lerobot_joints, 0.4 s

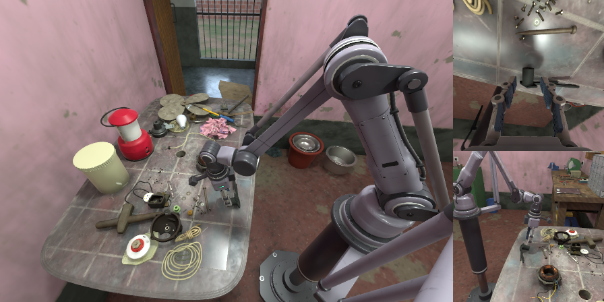R joints -34 40 151 -5 100 154, 346 205 793, -9 -17 -98, 86 -52 1, 48. Camera 64 430 1388, 55 -43 -71, -62 -79 0
{"j1.pos": -33.7, "j2.pos": 40.4, "j3.pos": 150.9, "j4.pos": -5.2, "j5.pos": 99.9, "j6.pos": 154.4, "grip.pos": 45}

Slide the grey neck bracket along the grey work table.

{"j1.pos": -33.0, "j2.pos": 44.9, "j3.pos": 156.5, "j4.pos": -5.1, "j5.pos": 99.9, "j6.pos": 155.3, "grip.pos": 40}
